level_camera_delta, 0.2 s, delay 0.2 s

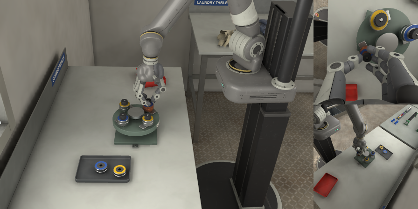R -18 808 1220, -3 100 -1, -96 -3 -26, 22, tips 0 -20 175, 30 11 175, 0 25 179, -30 11 175. Camera 949, 1 57 82, 100 -2 0

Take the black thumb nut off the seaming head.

R498500501500404500485t500513495i500500500m500481494r500501500
